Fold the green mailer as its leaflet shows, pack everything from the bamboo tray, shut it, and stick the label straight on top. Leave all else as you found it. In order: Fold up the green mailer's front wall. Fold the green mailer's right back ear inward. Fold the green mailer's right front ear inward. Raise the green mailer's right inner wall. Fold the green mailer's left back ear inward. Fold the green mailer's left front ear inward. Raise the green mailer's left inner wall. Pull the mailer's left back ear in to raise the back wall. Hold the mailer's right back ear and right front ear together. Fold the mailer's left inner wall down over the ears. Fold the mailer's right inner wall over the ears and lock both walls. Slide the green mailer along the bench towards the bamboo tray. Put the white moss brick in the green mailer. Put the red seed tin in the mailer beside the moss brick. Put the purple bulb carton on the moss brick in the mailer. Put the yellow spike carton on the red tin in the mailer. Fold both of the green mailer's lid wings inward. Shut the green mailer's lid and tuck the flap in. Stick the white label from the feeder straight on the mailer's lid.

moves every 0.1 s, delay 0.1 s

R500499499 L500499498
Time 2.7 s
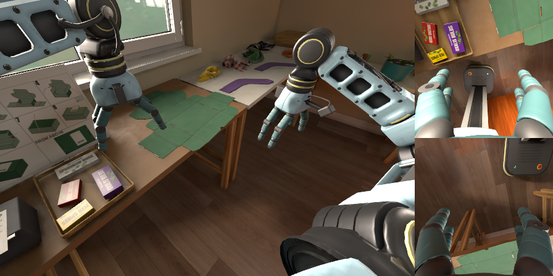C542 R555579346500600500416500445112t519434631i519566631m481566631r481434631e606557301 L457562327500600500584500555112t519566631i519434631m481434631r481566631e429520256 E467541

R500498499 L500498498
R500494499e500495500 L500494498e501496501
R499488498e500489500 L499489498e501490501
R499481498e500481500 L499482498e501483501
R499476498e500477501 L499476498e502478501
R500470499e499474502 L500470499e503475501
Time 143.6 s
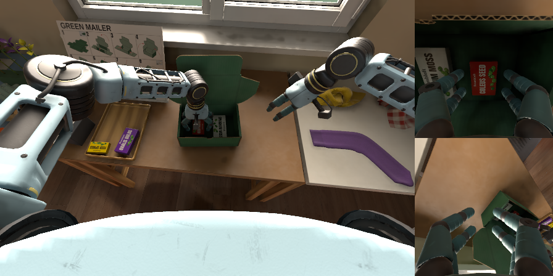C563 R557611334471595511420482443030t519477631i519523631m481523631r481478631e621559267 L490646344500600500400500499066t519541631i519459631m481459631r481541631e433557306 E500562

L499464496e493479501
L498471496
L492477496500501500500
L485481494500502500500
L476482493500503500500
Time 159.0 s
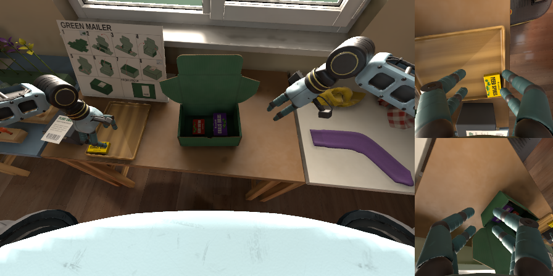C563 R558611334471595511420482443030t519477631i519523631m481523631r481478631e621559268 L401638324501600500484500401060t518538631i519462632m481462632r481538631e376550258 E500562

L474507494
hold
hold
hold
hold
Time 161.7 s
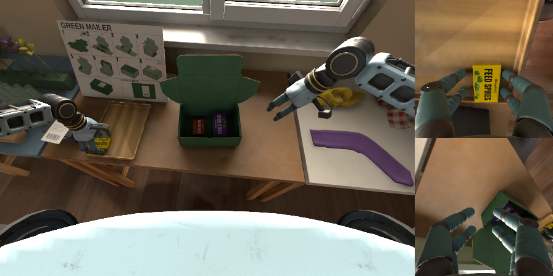C563 R558611334471595511420482443030t519477631i519523631m481523631r481478631e621559268 L393654326500600500496500400061t518538631i519462632m481462632r481538631e379554265 E500562

hold
hold
hold
Lt500495500i500505500m500504500r500495500
hold
Lt500495500m500504500r500495500
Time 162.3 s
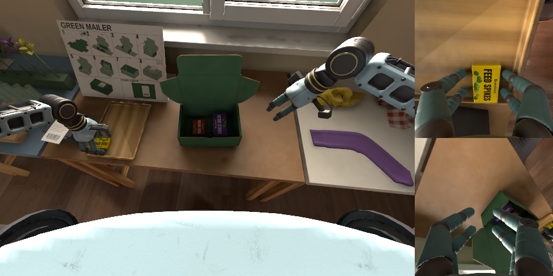C563 R558611334471595511420482443030t519477631i519523631m481523631r481478631e621559268 L393654326500600500496500400057t518536631i519463632m481463632r481537631e379554265 E500562

Lt500495500i500505500m500505500r500495500
Lt500495500i500505500m500505500r500495500
Lt500495500i500505500m500505500r500495500
Lt500495500i500506500m500506500r500495500
Lt500494500i500506500m500506500r500495500
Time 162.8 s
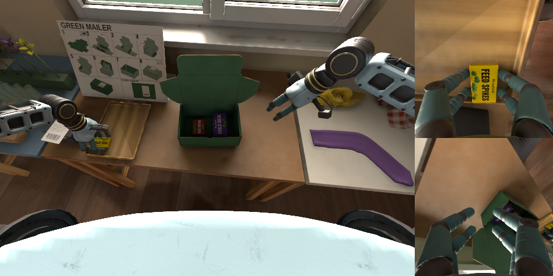C563 R558611334471595511420482443030t519477631i519523631m481523631r481478631e621559268 L393654326500600500496500400043t518529631i519470632m481470632r481529631e379554265 E500562

Lt500500499i500501500m500502500r500499500
Lt500497499i500507498m500506498r500495499
Lt500493498i500512497m500511497r500489497
Lt500491498i500514497m500513497r500487497
Li500512497
L501499498
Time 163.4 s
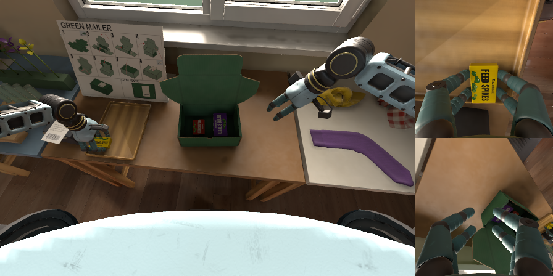C563 R558611334471595511420482443030t519477631i519523631m481523631r481478631e621559268 L393654326500600500496500400040t518528631i519472631m481472631r481528631e379554265 E500562

hold
hold
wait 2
L500490498
L500475498
L504463499500503500500
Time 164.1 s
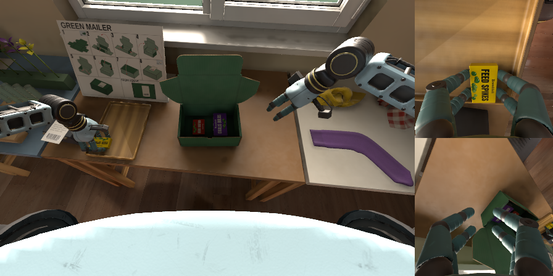C563 R558611334471595511420482443030t519477631i519523631m481523631r481478631e621559268 L393652325500600500496500400040t518528631i519472631m481472631r481528631e378553263 E500562

L511459501500510500500
L520462502500517500500
L528466504500521500500
L534471505500523500500
L538475506500524500500
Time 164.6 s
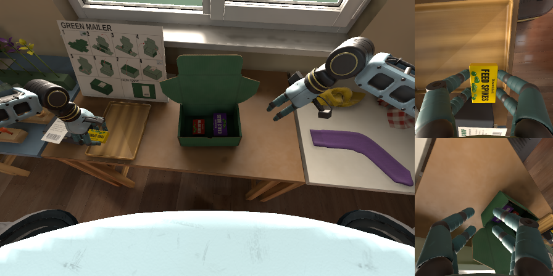C563 R558611334471595511420482443030t519477631i519523631m481523631r481478631e621559268 L399638326500600500478500402040t518528631i519472631m481472631r481528631e377550260 E500562

L542479507500525500500
L546482507500526500500
L550486507499526500500
L552490508499525500500
L555493508500525499500e520496535
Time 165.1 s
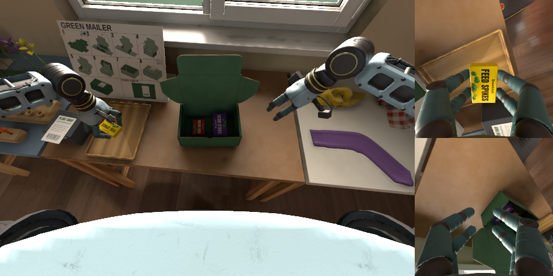C563 R558611334471595511420483443030t519477631i519523631m481523631r481478631e621559268 L417630330499600500446500416040t518528631i519472631m481472631r481528631e381549269 E500562

L557496508500525499500e522495536
L559497509500525499500e526496538
L560499509500525500500e530498539
L562500509500525500500e535500540
L563501509500526499500e537501538
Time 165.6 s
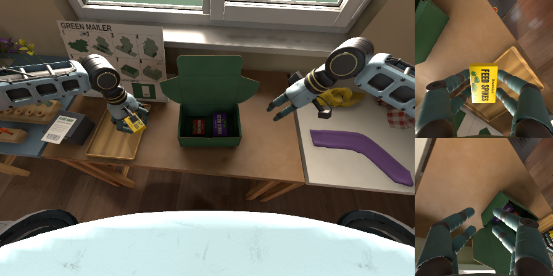C563 R558611334471595511420483443030t519477631i519523631m481523631r481478631e621559268 L440629334499600500420499440040t518528631i519472631m481472631r481528631e391548284 E500562

L565501510500526499500e542501537
L567502510501525499500
L570503510501525499500
L571503511501525499500
L572504511500524499500
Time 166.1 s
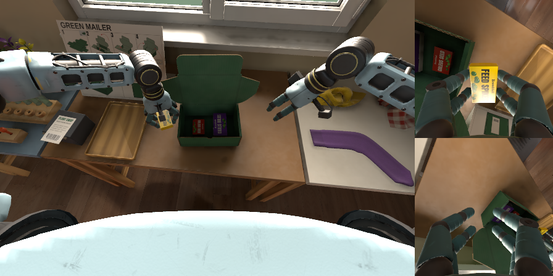C563 R557611334471595511420482443030t519477631i519523631m481523631r481478631e621559267 L467630338499600500404499472040t518528631i519472631m481472631r481528631e410549299 E500562

L572505511500523499500e563510523
L560504508501519499500
L538502505501512499500
L517501502
hold
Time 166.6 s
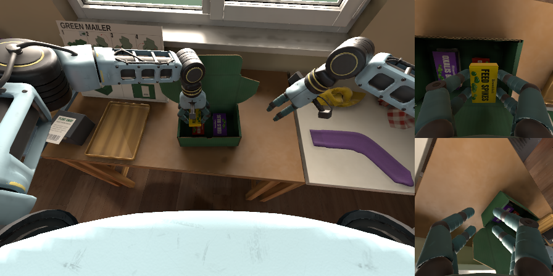C563 R557611334471595511420482443030t519477631i519523631m481523631r481478631e621559267 L490632342500600499400500498040t518528631i519472631m481472631r481528631e428552305 E500562

hold
hold
L499499499
hold
L498499499
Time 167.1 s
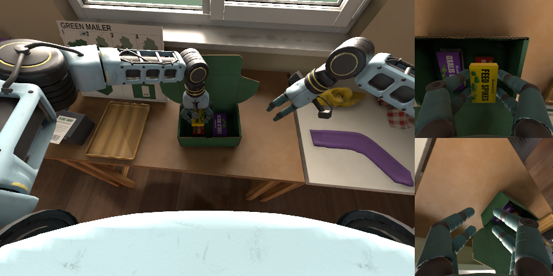C563 R557611334471595511420482443030t519477631i519523631m481523631r481478631e621559267 L491632342500600500400500499040t518528631i519472631m481472631r481528631e428552305 E500562

L497499499
hold
hold
hold
hold
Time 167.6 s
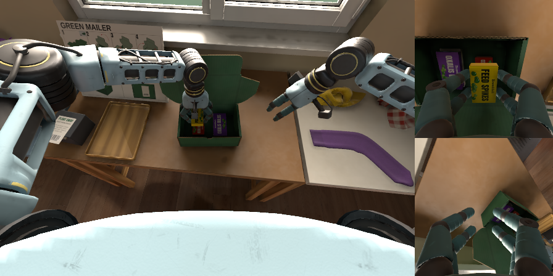C563 R557611334471595511420482443030t519477631i519523631m481523631r481478631e621559267 L491632342500600500400500499040t518528631i519472631m481472631r481528631e428552305 E500562

L499515502
L499530505500501500500
L499543505
L499544504
L499536502501500500500
L499526500
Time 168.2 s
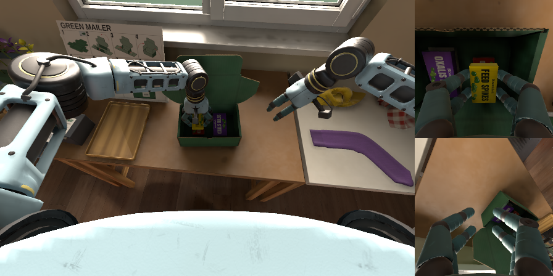C563 R557611334471595511420482443030t519477631i519523631m481523631r481478631e621559267 L491645344500600499400500500040t518528631i519472631m481472631r481528631e432561305 E500562

L499515499
hold
hold
hold
hold
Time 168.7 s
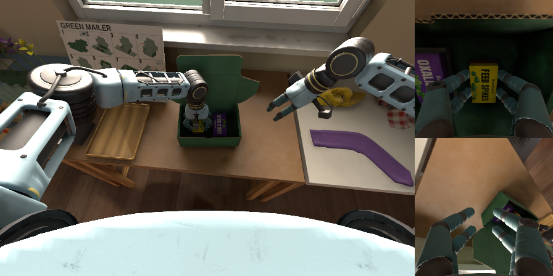C563 R557611334471595511420482443030t519477631i519523631m481523631r481478631e621559267 L491650345500600500400500499042t518528631i519471631m481471632r481529631e433563305 E500562

Lt500494499i500509498m500509498r500491498
Lt500498500i500503500m500503500r500497500
Lt500501500i500499500m500499500r500501500
Lt500503500i500497500m500497500r500503500
Lt500505500i500495500m500495500r500505500
Lt500509500i500491500m500491500r500509500
Lt500507500i500493500m500493500r500507500
Li500496500
hold
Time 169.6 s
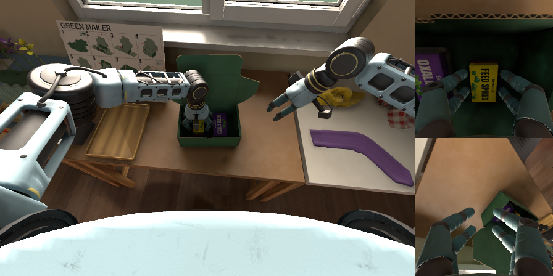C563 R557611334471595511420482443030t519477631i519523631m481523631r481478631e621559267 L491650345500600500400500499058t518537631i519463631m481463632r481537631e433563305 E500562

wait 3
L499497499
L499485498e498489502
L499471496
L496461495501502500500
L492459493501504500500
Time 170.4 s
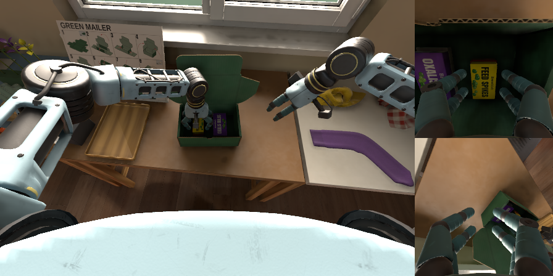C563 R557611334471595511420482443030t519477631i519523631m481523631r481478631e621559267 L490643344500600501400500500059t518537631i519463631m481463631r481538631e431558305 E500562

L485462493503508499500
L478466492505511499500
L472470492506514498500
Re499502501 L468472491507516498500e460479487
L465474491508517498500
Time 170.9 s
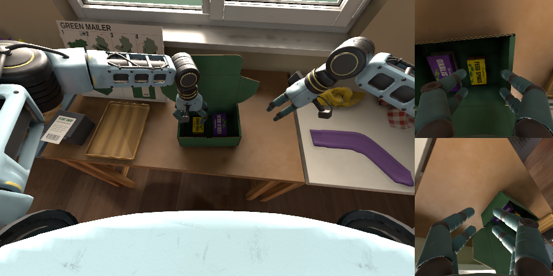C563 R557611334471595511420482443030t519477631i519523631m481523631r481478631e621559267 L482629341502600507401501515059t518537631i519463631m481463631r481538631e417550302 E500562

L463474490509519498500
L461474490509519499500
L463475491508519499500
L473482493506514499500
L485490496
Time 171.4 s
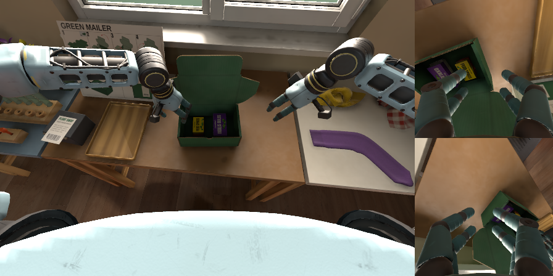C563 R558612334471595511420482443030t519477631i519523631m481523631r481478631e621560267 L469620339508598518407500538059t518537631i519463631m481463631r481538631e400544292 E500562

hold
hold
hold
hold
R500496508504493500500 L489493503503506497500t500488500i500512500m500512500r500488500
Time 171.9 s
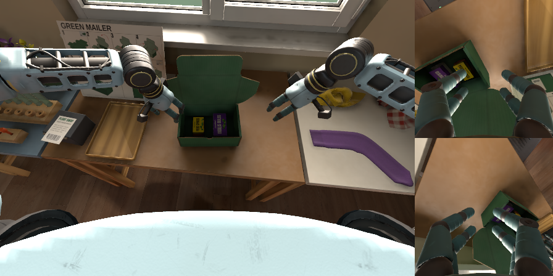C563 R557612334471595511420482443030t519477631i519523631m481523631r481478631e621560267 L467619338509598519409500542059t518537631i519463631m481463631r481538631e398544291 E500562

R500493518508487500500 L479487508506513493500
R498491526511481500500 L473483512508518490500t500488500i500512500m500512500r500488500
R495490529512479499500 L471482514509520488500t500497500i500505499m500505499r500496499
R493489529511478499500 L474484515509521488500t500494499i500510498m500510498r500490498
R491489530509477499500e485501525 L477485515510521488500t500498500i500504499m500504499r500497499
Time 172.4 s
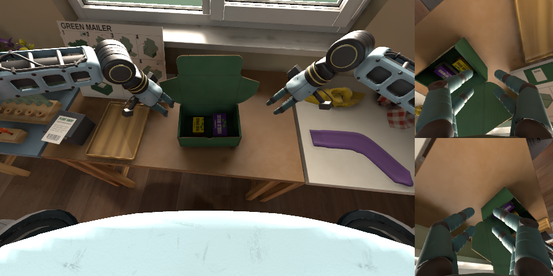C563 R557609342468594516433490426030t519477631i519523631m481523631r481478631e619561272 L459614342524594524419505559035t518525631i519475631m481474631r481526631e388545280 E500562

R488489529507476499500e482500528 L480487516510521488500t500495499i500508498m500507498r500493498
R485490529506476498500 L483488516510521488500t500500501i500498501m500499501r500501501
R482490529505476498500 L486490518510521488500m500498501
R480490528504476497500 L489491518510521488500
R477490527502476497500 L492494518510521488500t500501500
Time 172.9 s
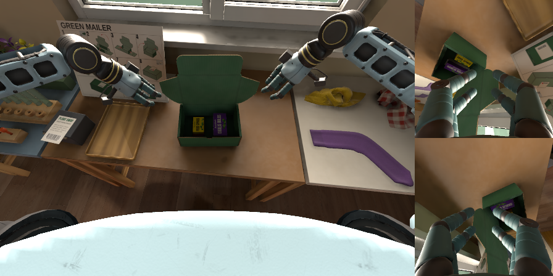C563 R552605355465593512462498408030t519477631i519523631m481523631r481478631e610561284 L453609349546585525441508581028t518522631i519478631m481478631r481522631e383549274 E500562

R476490525501477497500 L495495518510521487500
R482493517501484498500 L498497519510521487500
L500499520510520487500e512513517
R497498502501497499500 L504501520510520487500
L507501519509519488500
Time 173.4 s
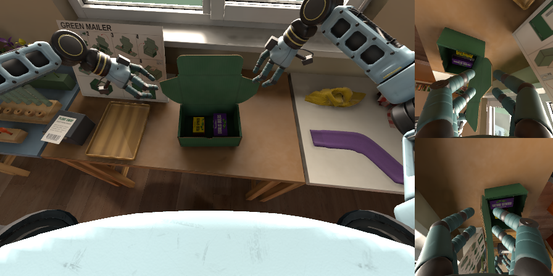C563 R545602362466594505485500401030t519477631i519523631m481523631r481478631e601560293 L452607357567572519468505595030t518523631i519477631m481477631r481523631e386554277 E500562

L507501513507514491500
hold
hold
hold
hold
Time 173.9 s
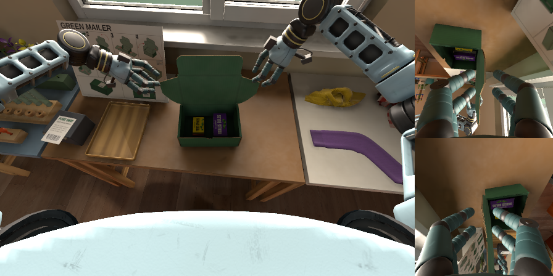C563 R544602362467594505485500401030t519477631i519523631m481523631r481478631e600560293 L454608361576564513483500599030t518523631i519477631m481477631r481523631e390557282 E500562

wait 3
L501500499
L501500499
hold
hold
R497509499t500504500i500496500m500496500r500504500 L508506500t500495500i500506500m500505500r500495500e506510506
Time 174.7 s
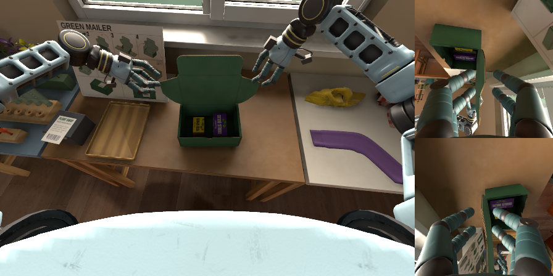C563 R544602362467594505485500401030t519477631i519523631m481523631r481478631e600560293 L454608361576564513483500599030t518523631i519477631m481477631r481523631e390557282 E500562

R494518500 L516512501e509513508
R491527500t500504500i500496500r500504500 L523518502t500495500m500505500r500495500e512517509
R491527500t500504500i500496500m500496500r500504500 L524519502t500495500i500506500m500505500r500495500e513513511
R494520500t500504500i500496500m500496500r500504500 L518514501t500495500i500506500m500505500r500495500
R497511499t500504500i500496500r500504500 Lt500495500i500506500m500505500r500495500
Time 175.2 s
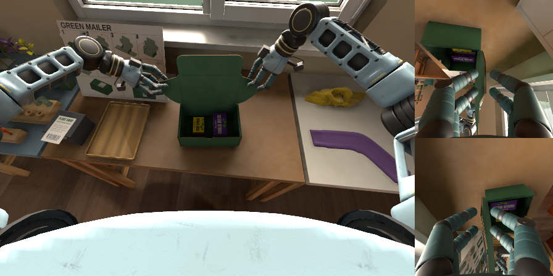C563 R541611363467594505485500401019t519483631i519518631m481517631r481483631e598563293 L461614362576564513483500599015t518516631i519485631m481484631r481516631e393562284 E500562

Rt500504500i500496500m500496500r500504500 Lt500495500i500506500m500505500r500495500
Rt500504500i500496500m500496500r500504500 Lt500495500i500506500m500505500r500495500
Rt500504500i500496500r500504500 Lt500495500i500506500m500505500r500495500
Rt500504500i500496500m500496500r500504500 Lt500495500i500506500m500505500r500495500
Rt500504500i500496500m500496500r500504500 Lt500499500m500501500r500495500
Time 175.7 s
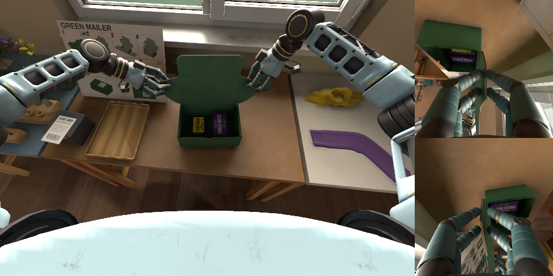C563 R541612363466594505485500401008t519488631i519512631m481513631r481488631e598564293 L462614362576564513483500599001t518509632i519492632m481489632r481510631e394562285 E500562

Rt499500500i500496500r500504500 Li500501500r500495500
Rt500499500i500496500m500496500r500499500 Lt500495498i500507497m500507497r500495498
Rt500502499i500498499m500498499r500502499 Lt500490496i500513494m500513494r500491495
Rt500507498i500493497m500493497r500507497 Lt500487494i500518490m500518491r500486492
Rt500511496i500488494m500488494r500514494 Lm500517492
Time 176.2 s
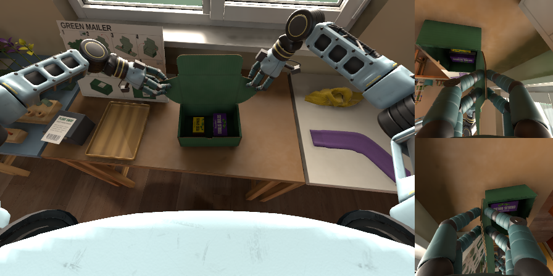C563 R541612363466594505485500401001t519490631i519507630m481509630r481492630e598564293 L462614362576564513483500599000t518508631i519494632m481491631r481506631e394562285 E500562

Rt500510496i500488494m500486493r500514494 Lm500516493
R500499497500501500500m500486493r500511494 L500499497500499500500m500515493
R499499490501508500500 L501499489501493500500
R498499483502515501500 L502500480502487501500
R497499480503521501500 L503500476503481500500
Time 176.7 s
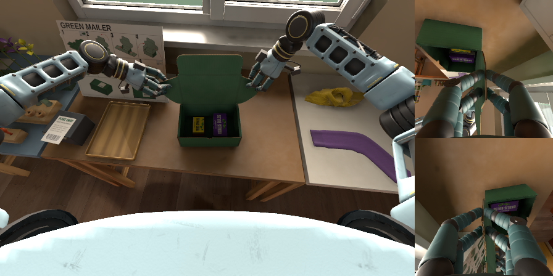C563 R541612361467594508479501402000t519492630i519506629m481509630r481494629e601564291 L462615360574564518477499597000t518508631i519494631m481492631r481506630e391562281 E500562

R496499481503523501500 L504500477503477500500
R495500484503524501500 L505501481503476499500
R495501486502525502500 L507501484503475499500
R494501487502525502500 L508502484503476498500
R493501488502525502500e508498493 L510502484502476498500
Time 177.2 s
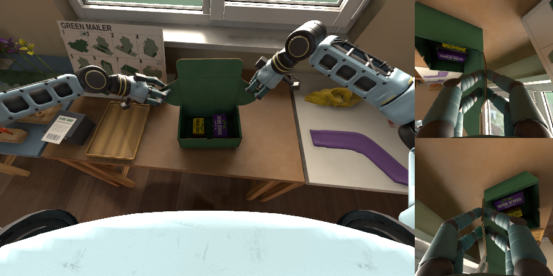C563 R540612355471593522448504415000t519492630i519506629m481509630r481494629e607565286 L463615354564563544447495584000t518508631i519495631m481492631r481506630e383557272 E500562

R492501488503524502500 L511502484502477497500
R492501489503524502500 L512502485502477497500
R491501489503524502500 L512502487503476498500
R491501490503524503500 L512502490504475498500
R491501490504524503500 L512502491505474498500m500512494
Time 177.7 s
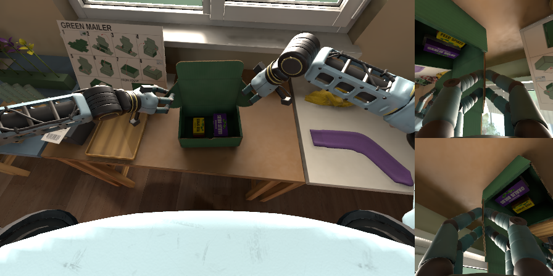C563 R537613351479591535422506437000t519492630i519506629m481508630r481493629e609565284 L467615348548560564423495563000t518508631i519494631m481493630r481507630e382561269 E500562

R490502490504524503500 L512502491506474497500
R490502489505524503500 L513503491506475497500
R490503489506524504500 L513504491507475496500
R489503489507523504500m500489494r500512494 L513505491508476496500
R489504490507523504500 L513505491508476496500
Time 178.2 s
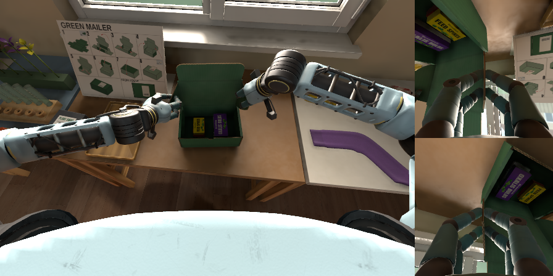C563 R534614347488588547406505467000t519492630i519506629m481507629r481493629e607568285 L471617345526553581406495533000t518508631i519494631m481493630r481507630e387573272 E500562

R489504491507523505500 L513505492508476496500
R489504491507523505500 L513505493508475495500
R489505492508523505500 L513506493508476495500e540534515
R490506491509521505500 L513507493508477495500
R493510489514515504500 L509511490513484496500
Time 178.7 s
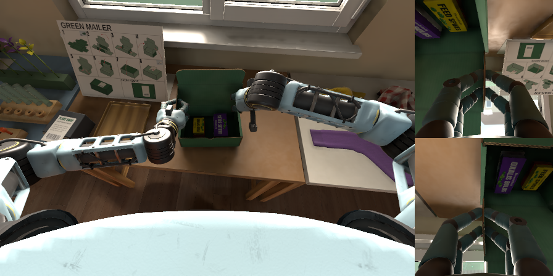C563 R530616344499582557400500498000t519492630i519506629m481507629r481493629e602574287 L476619342501543590400500501000t518508631i519494631m481493630r481507630e401587278 E500562

R496514485518507502500 L504515487518491498500
R499518483522502501500 L501520485523497500500
R500520482524499500500 L499522485525500501500
R500522483525498499500 L499524486525501502500
R500522484524498499500 L499523488524502502500
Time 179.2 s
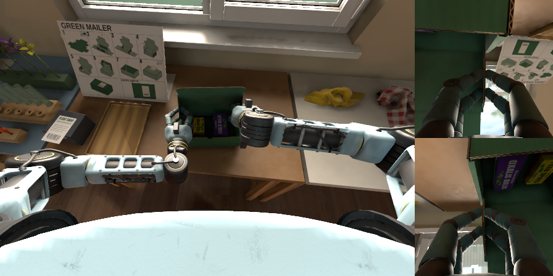C562 R529622339501563578400497504000t519492630i519506629m481508629r481493629e603581282 L476625338495515599400503494000t518508631i519494631m481493630r481507630e406596275 E500562

R499516489518498499500 L499518491517502502500
R499509493 L500510495510501501500
Ri500488494m500489495r500513494
R499500498
hold
